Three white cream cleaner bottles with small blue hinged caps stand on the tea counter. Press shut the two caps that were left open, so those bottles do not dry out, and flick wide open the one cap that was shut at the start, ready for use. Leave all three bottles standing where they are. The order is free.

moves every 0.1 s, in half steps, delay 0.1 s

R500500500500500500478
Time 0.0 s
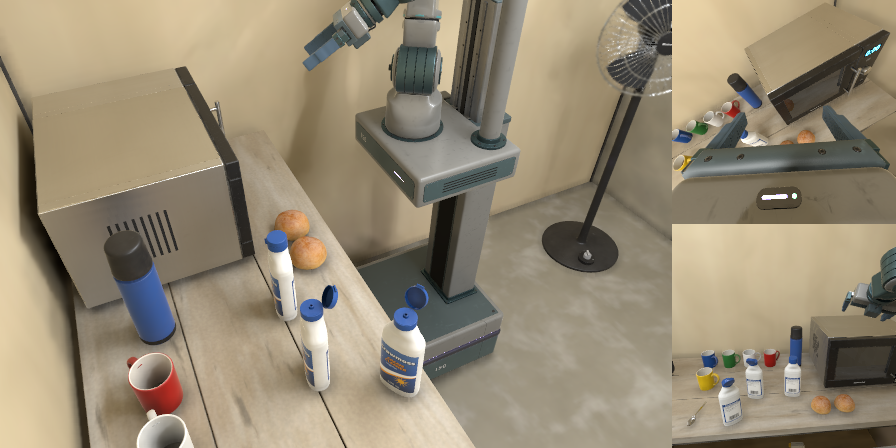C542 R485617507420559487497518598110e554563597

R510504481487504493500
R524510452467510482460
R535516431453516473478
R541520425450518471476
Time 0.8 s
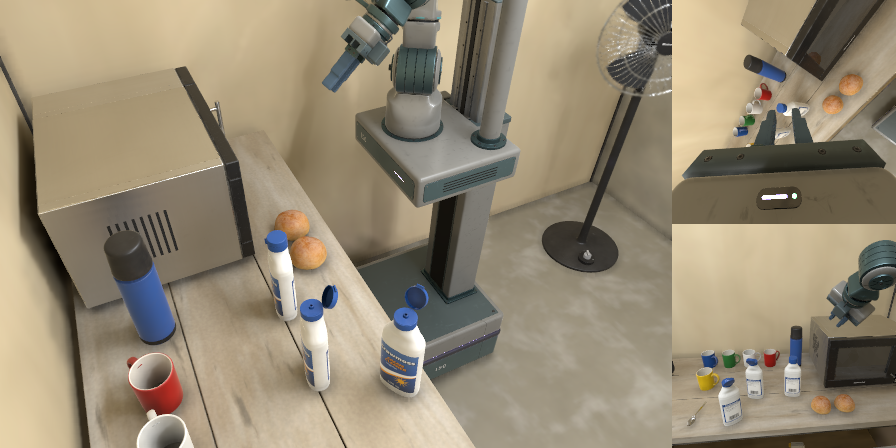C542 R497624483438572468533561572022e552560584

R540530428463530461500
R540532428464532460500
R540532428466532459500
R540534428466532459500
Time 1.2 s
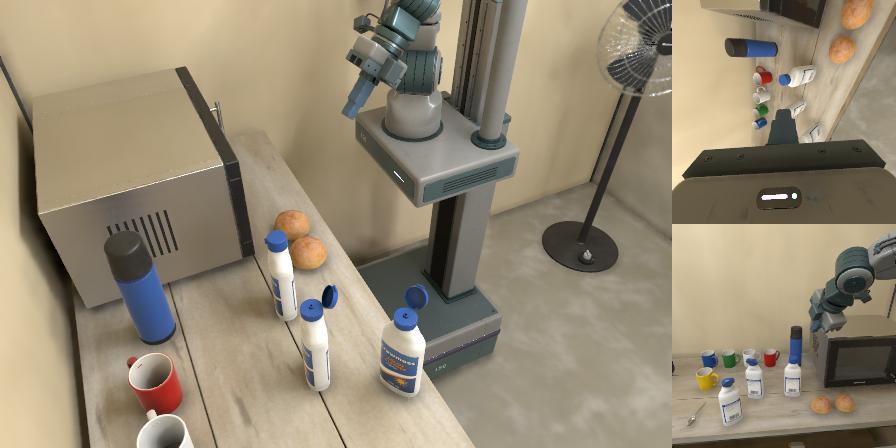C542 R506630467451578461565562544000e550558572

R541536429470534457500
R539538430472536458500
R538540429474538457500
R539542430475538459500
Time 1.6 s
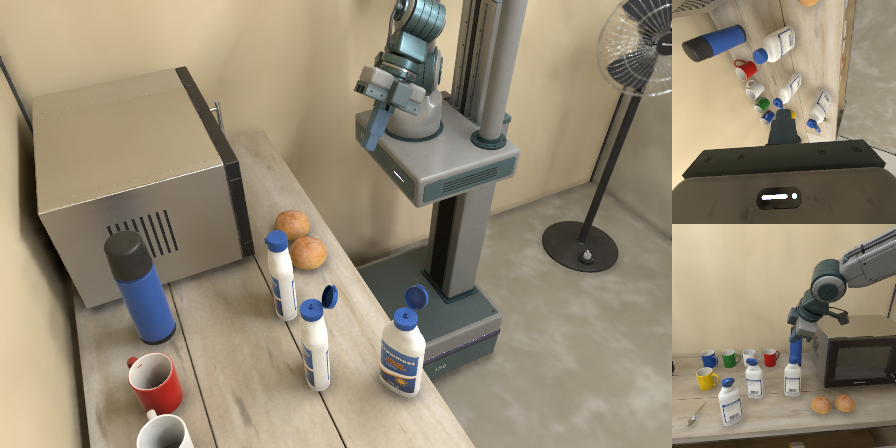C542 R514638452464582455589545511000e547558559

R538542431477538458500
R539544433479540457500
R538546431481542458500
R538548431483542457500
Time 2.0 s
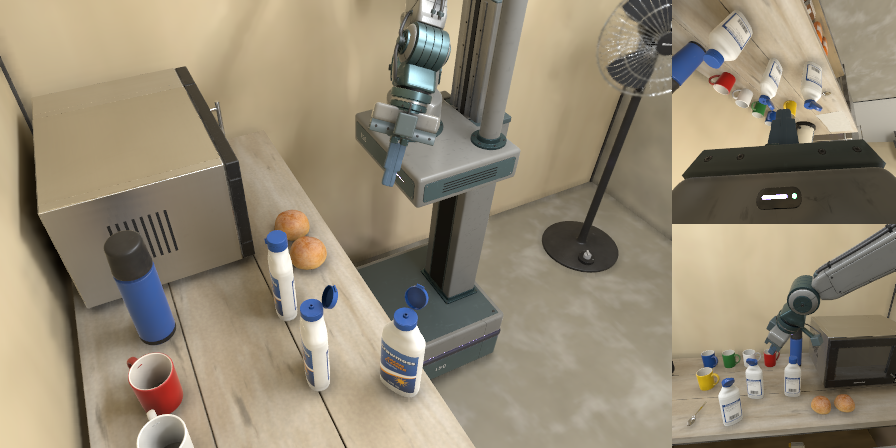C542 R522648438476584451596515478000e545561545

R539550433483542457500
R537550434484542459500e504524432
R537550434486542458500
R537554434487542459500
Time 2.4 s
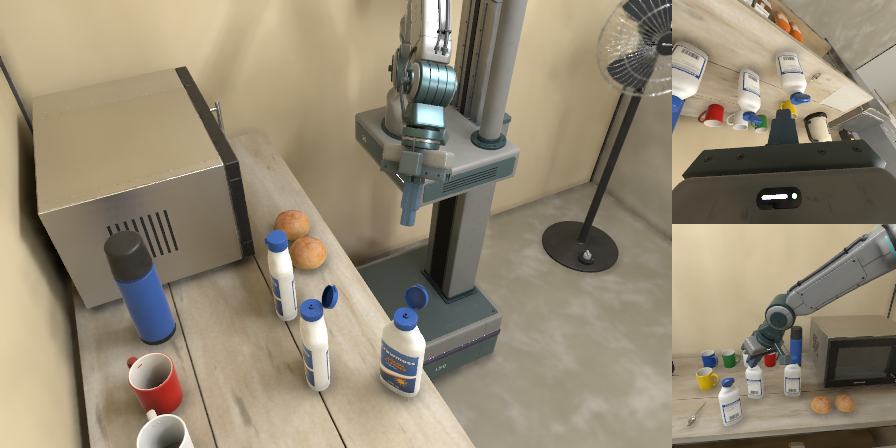C542 R530658423486584448584482449000e544566530

R531550440489540463500
R527544449492534468500
R518528467493522479500
R507512487497510490500
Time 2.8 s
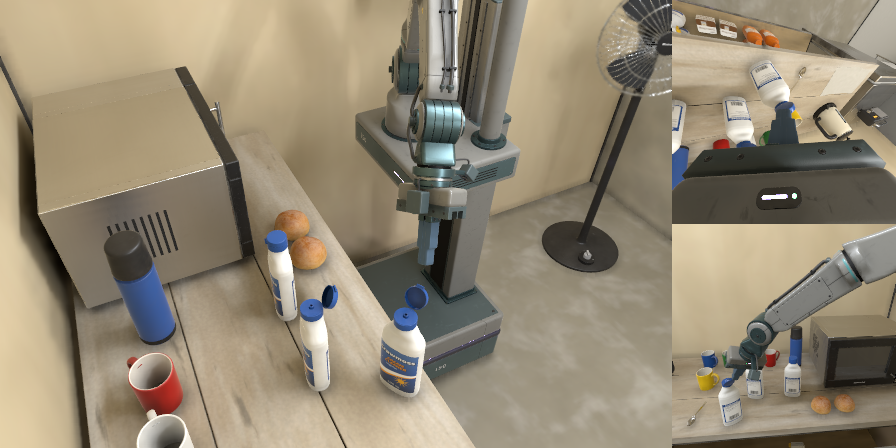C542 R536668412492583445563462433000e545572518

R502500499
hold
hold
R500514500
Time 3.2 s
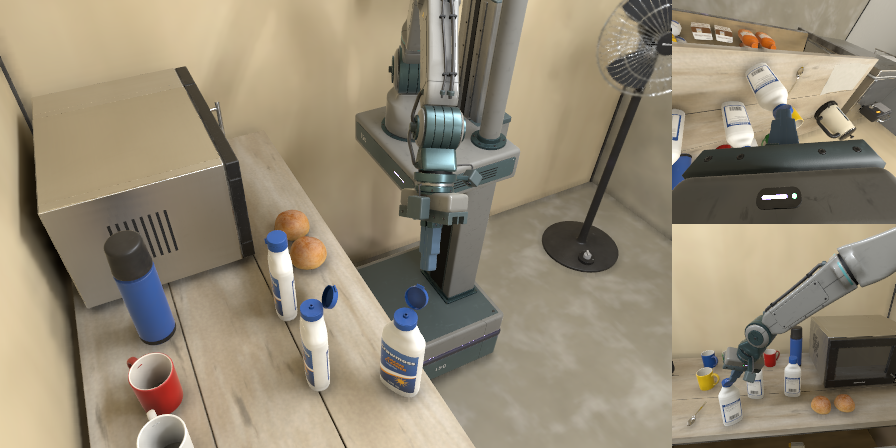C542 R536668412493583445562461432000e545572518

R499538498
R497552495
R494552489
R489532483
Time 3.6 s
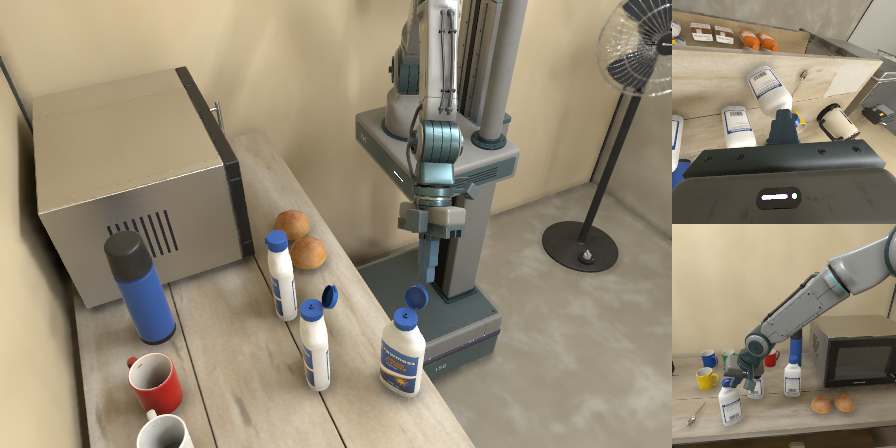C542 R536677411492583445562461432000e545575513

R483510477
R481490478
R483480482
R485478481
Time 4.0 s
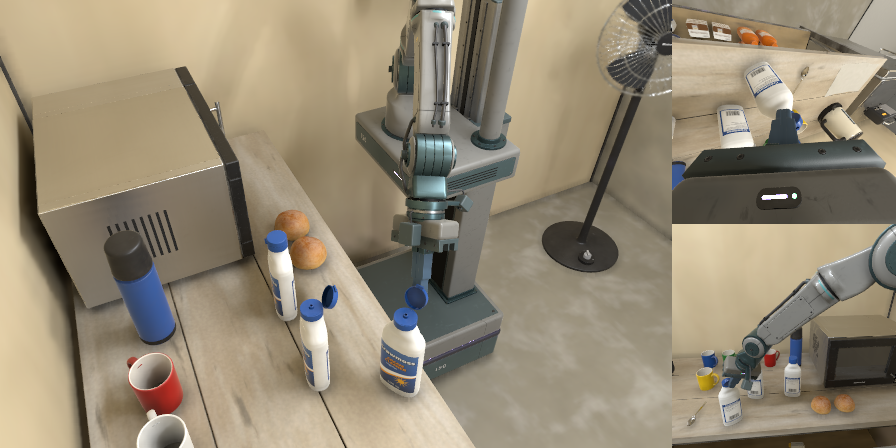C542 R532676406493583445562461432000e542577510

R480484472
R476490465
R476492461
R479494461
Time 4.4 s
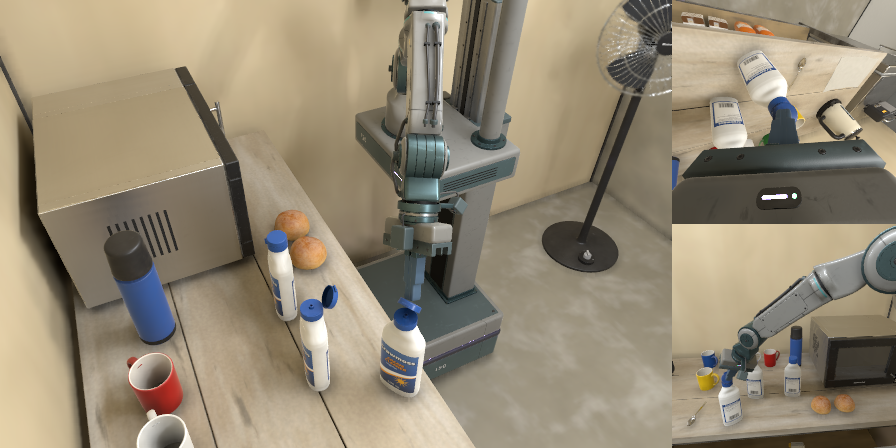C542 R528674399493583445562461432000e539581507

R481496462
R485506472
R491514484
R497520495
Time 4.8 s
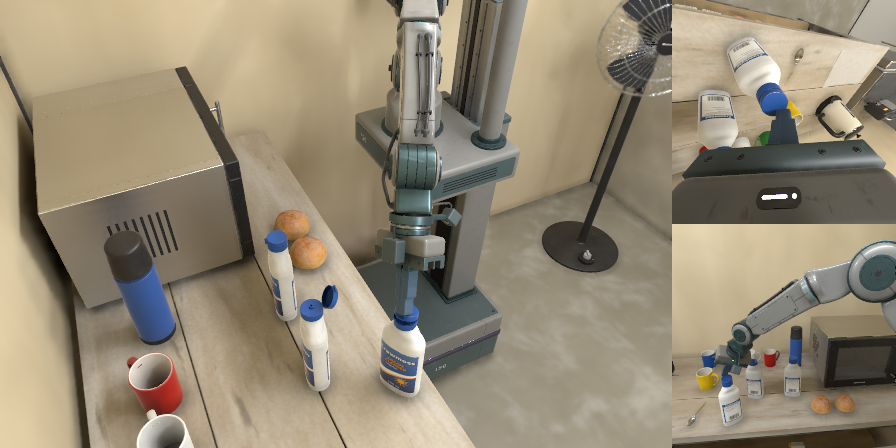C542 R525675393493583445562461432000e537585502

R499518498
R501522502
R501528502500500500500
R501528502
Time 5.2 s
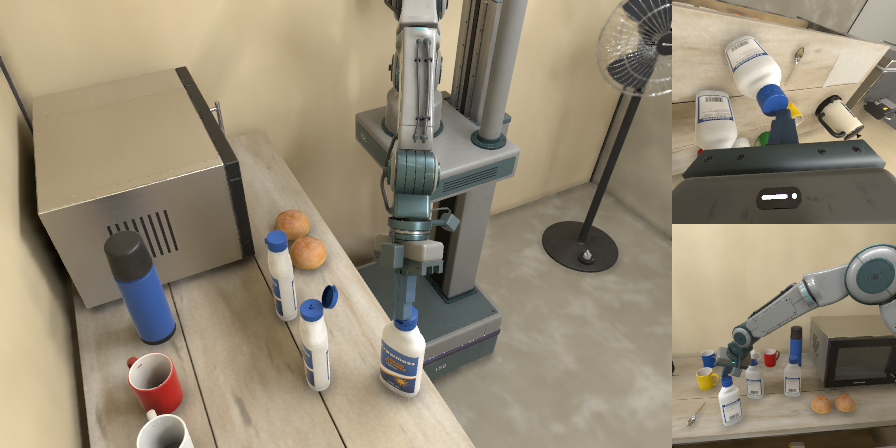C542 R524676393492582443563460433000e537585502

hold
R500528500
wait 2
R500532500
R500536500
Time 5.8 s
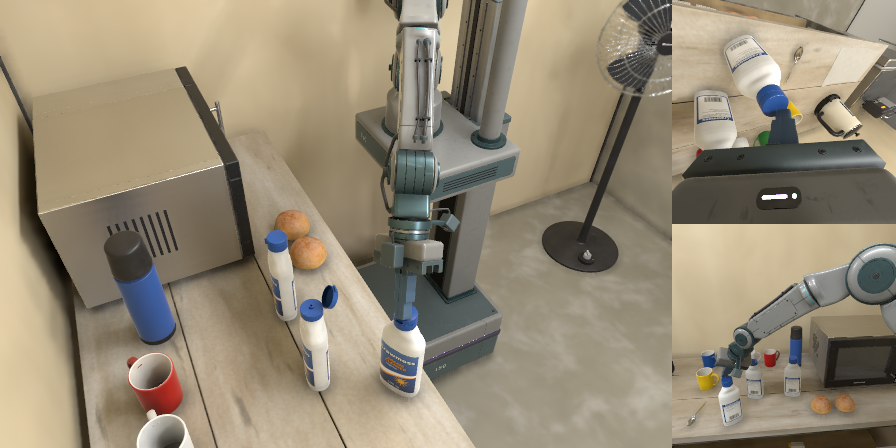C542 R524676393492582443563459433000e537585502

R501538502
R501534502
hold
hold
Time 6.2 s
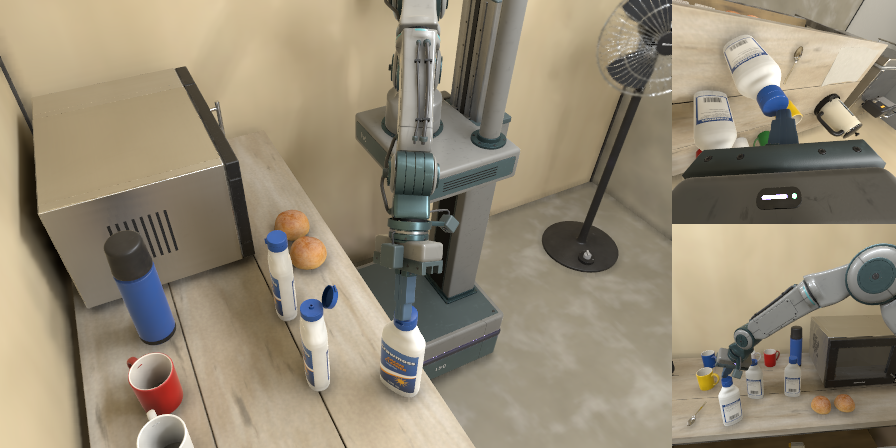C542 R524677393492581442563459434000e537585502

R501510502
R499486503505504497500
R488464507500518491500
R474450519496536484500
R459460534496548480500
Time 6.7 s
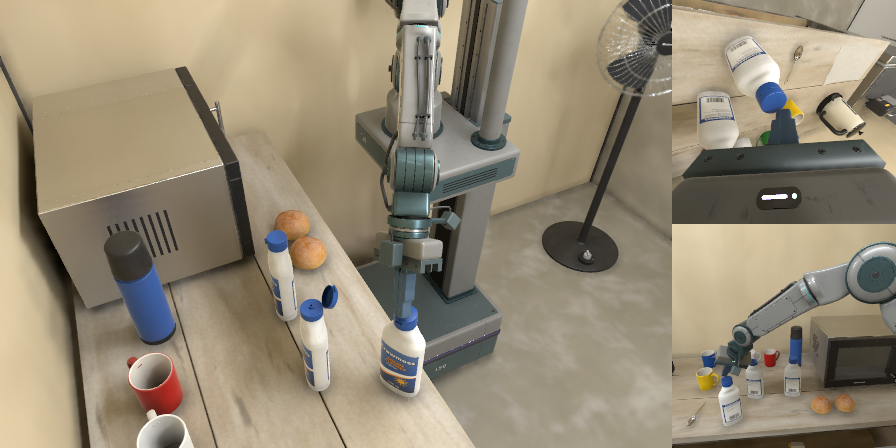C542 R523672394491582444555457428000e539582505

R449480540496550477500
R442492543497550479500
R440494544496550480500
R449496540495546482500
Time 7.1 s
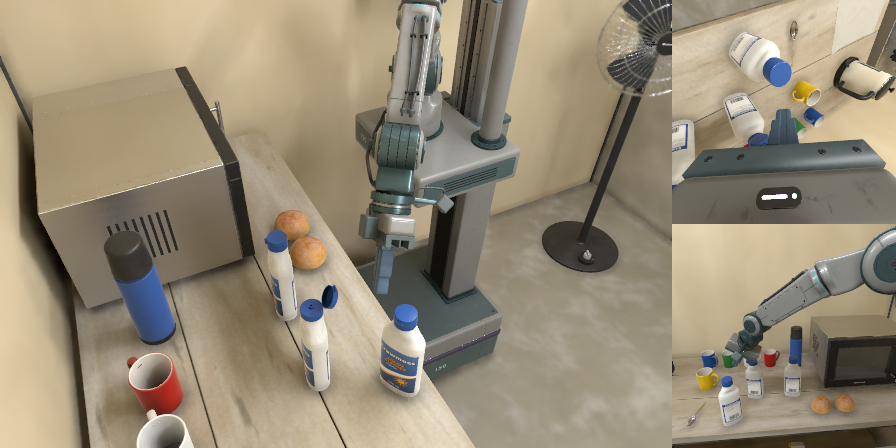C542 R512668402484583446518449416000e541578510

R457496533497540486500
R474498519498524492500
R490500508
hold
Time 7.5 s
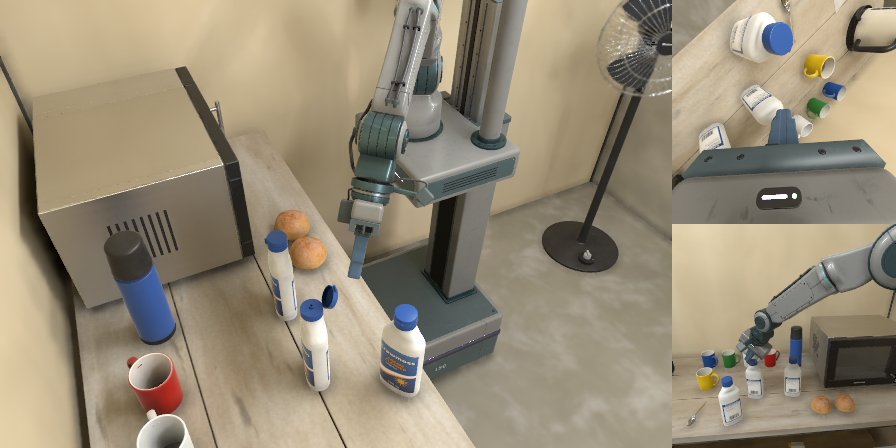C542 R504667408479583448493446416000e542577511

R500500500500500500500
R500504500
R500524500
R497548499
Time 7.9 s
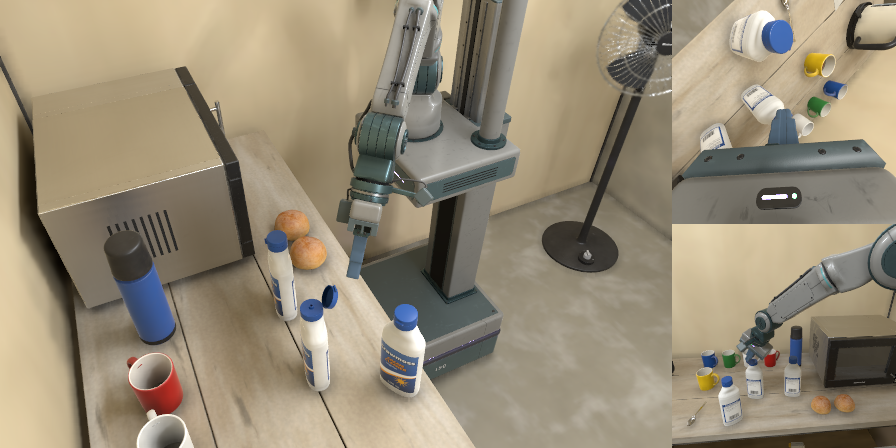C542 R504669408478583448493446416000e542577510

R493558499
R487552498
R477530496
R471506493
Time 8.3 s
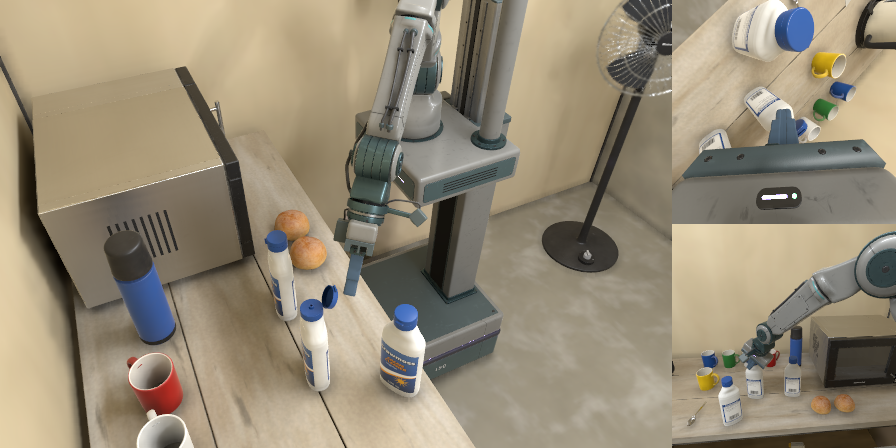C542 R502679407478583448493446416000e539581506

R470488496
R473480497
R471478493
R465486490
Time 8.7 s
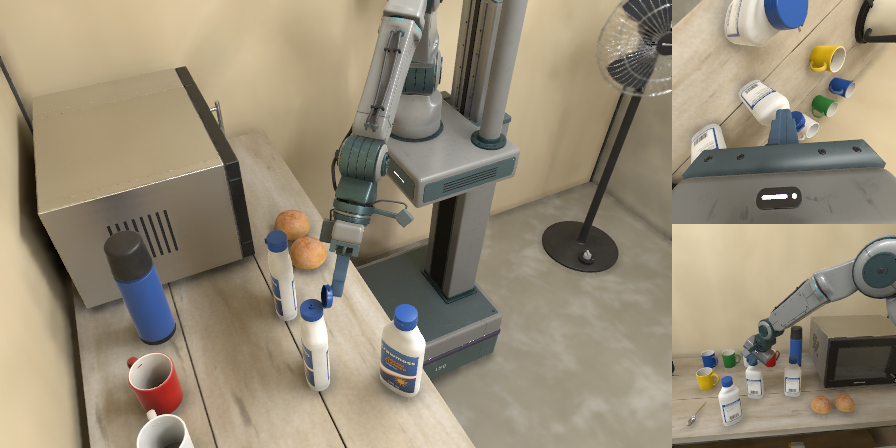C542 R496676406479583448493446416000e535582506

R458492486
R455494484
R455494484
R458500486
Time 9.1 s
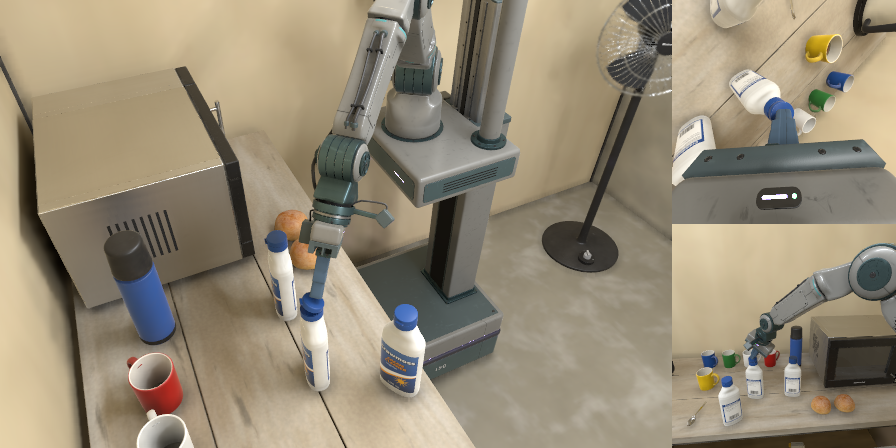C542 R486674403479583448493446416000e529584504

R472508490
R487518493
R496520497
R500520500
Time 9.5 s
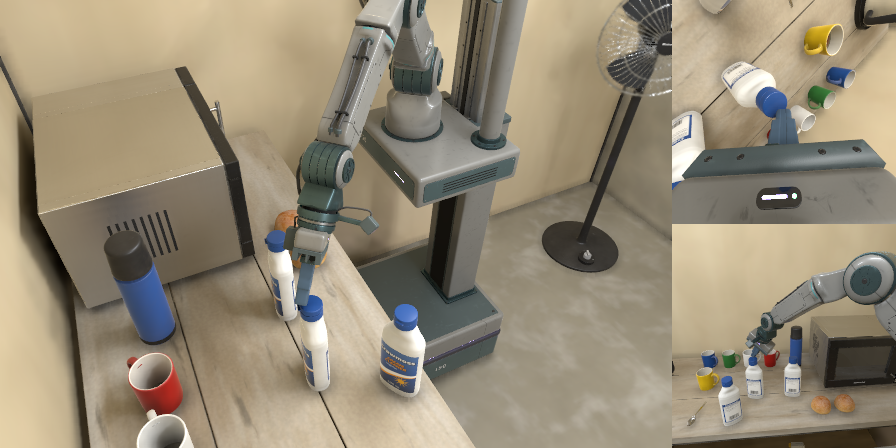C542 R482676401478583448493445416000e526587503

R500526500
R500532500
R500530500
hold
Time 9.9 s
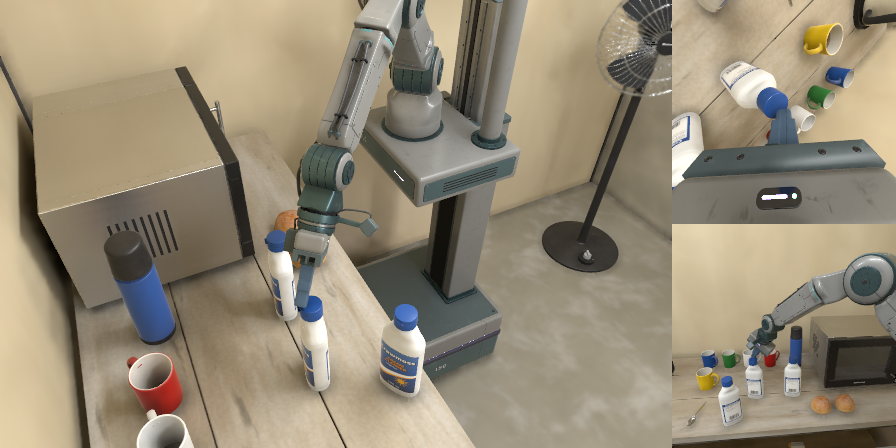C542 R482677402478582447494444417000e526587502

hold
R500506500
R499486503504502495500
R493468520502518483500
R486458544499534469521
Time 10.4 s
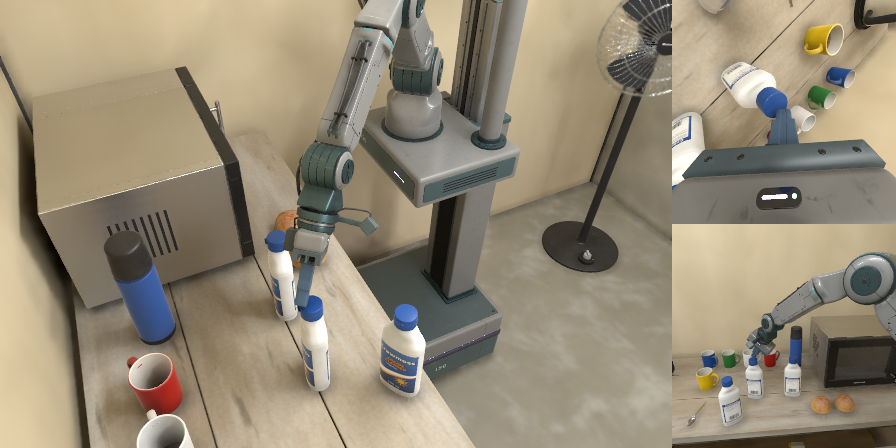C542 R482675402480583448490446416000e526586504

R478474567500544459500
R474500578504546454540
R474512581506546453521
R475510582506546453524
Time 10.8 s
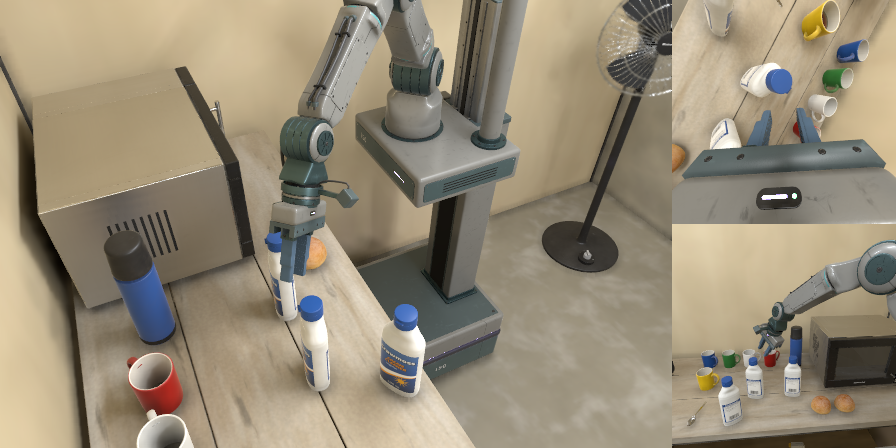C542 R478672416490588454450456426042e522581512

R475510582504546454500
R474510578504546454504
R476510577503546452500
R477508574502546453500
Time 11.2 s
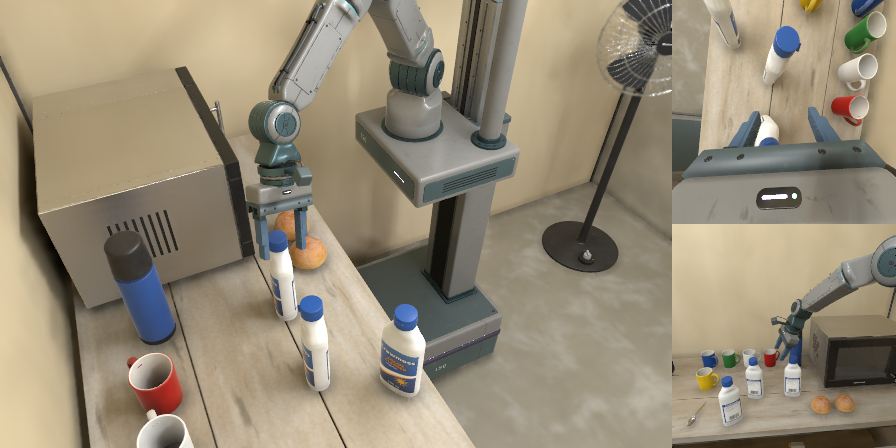C542 R473674433506591458417481448068e515578519

R478506567502544458500
R481506556501538465500
R489504534501522477500
hold
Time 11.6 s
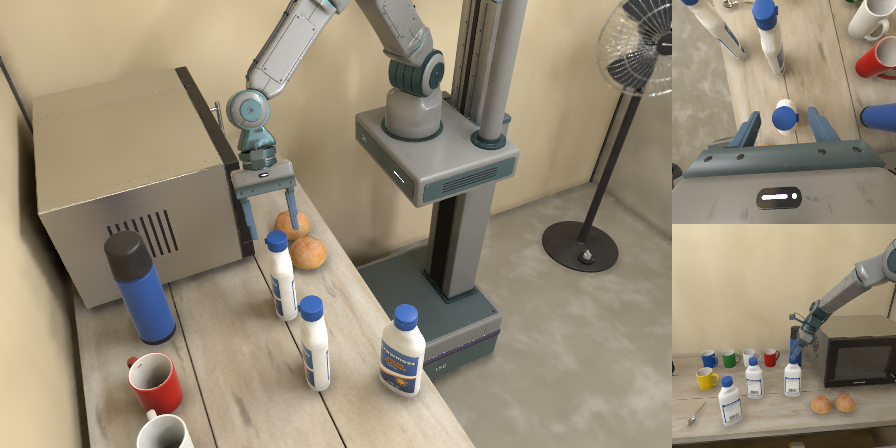C542 R468675446518587455403507475068e510577525

hold
R502502499
R500504500501500502493
R502516495
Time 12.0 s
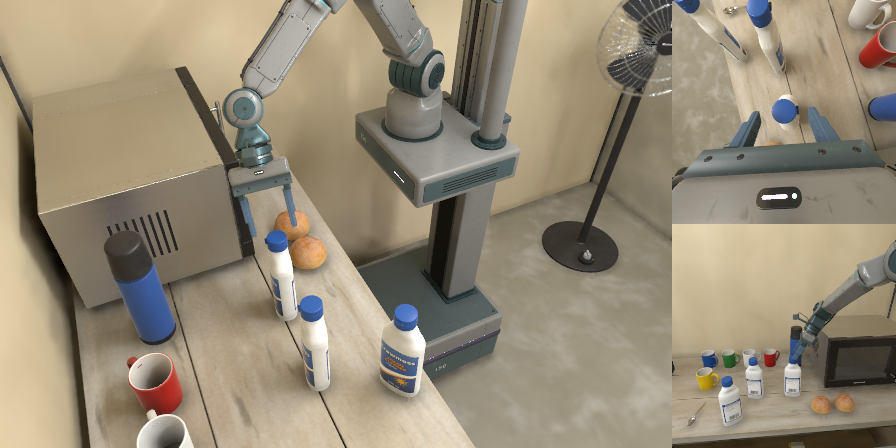C542 R468675446520587455403509476068e510578524

R503528489500502500497
R503528489
R501520493500502500494
R501512497
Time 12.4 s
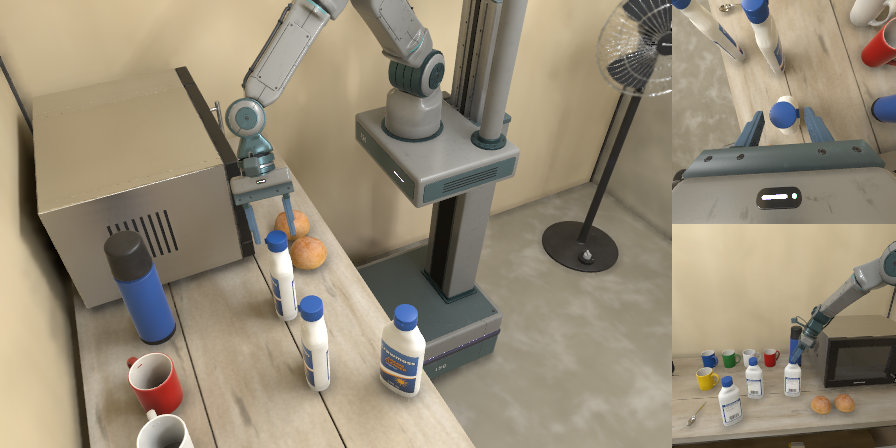C542 R469680445519587455403509477052e508580522

R502506499
hold
hold
R500500500500500500493
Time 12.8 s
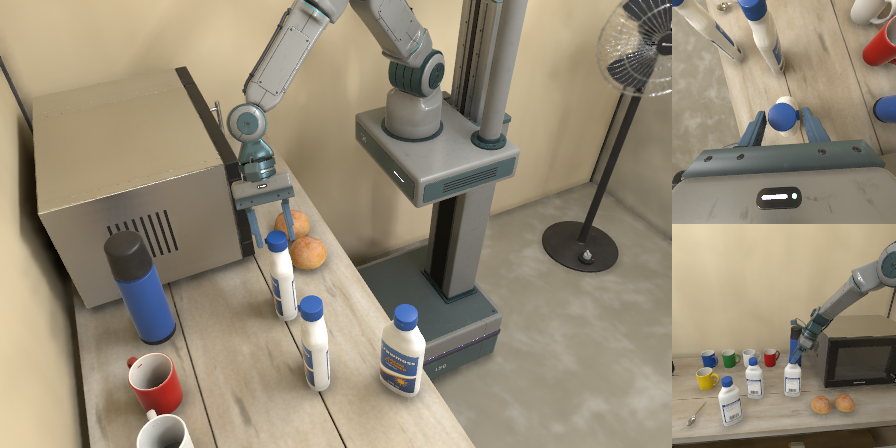C542 R469681444519587455403509477052e508580522

hold
R500500500500500500493
hold
hold
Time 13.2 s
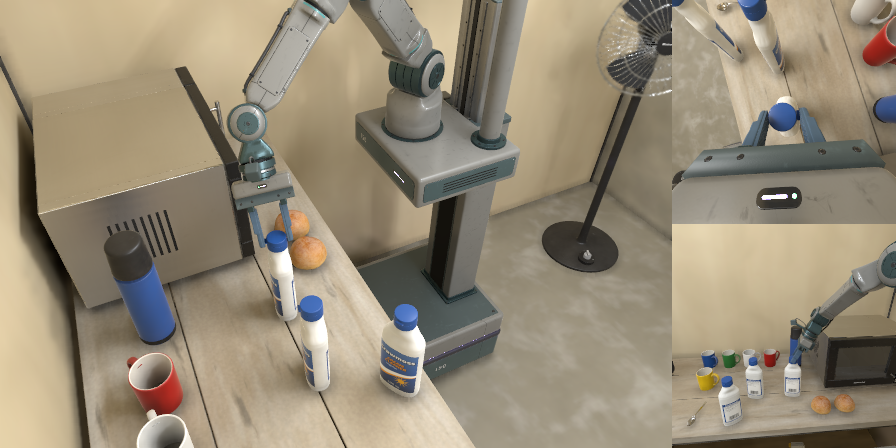C542 R469681444519587455403509477043e508580522

hold
R500502500499500503493
R498506501498500508504
R498508501495500516500
R498506501494500526500
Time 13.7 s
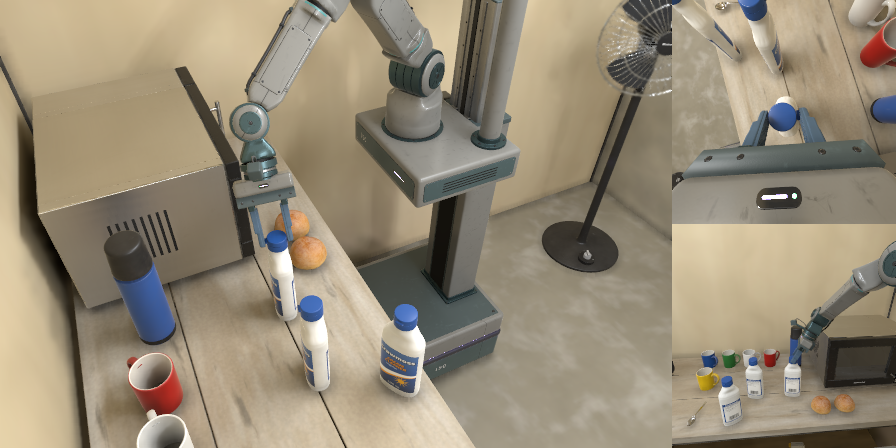C542 R469682444514587453403504477043e509579523

R499500498493500533500
R499494498492500539500
R500490500492500539500
R500488500492500536504
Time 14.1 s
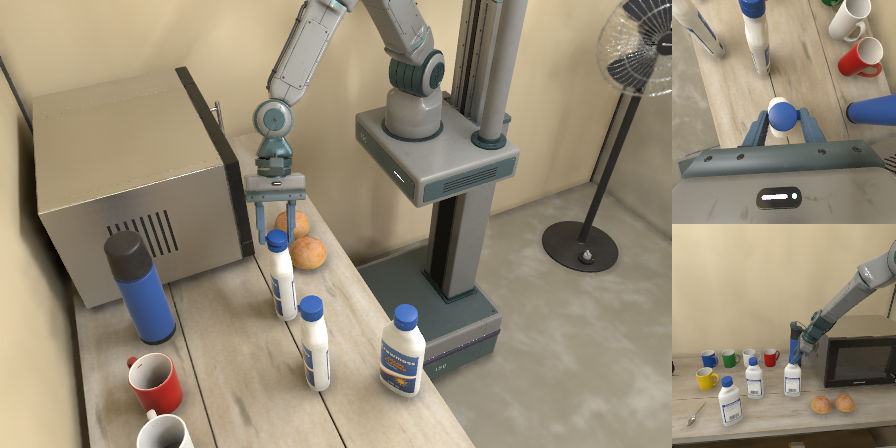C542 R469681444493585448405479478045e515574526

R498488501495500528500
R500494500497500515504
hold
R499502498498500501504
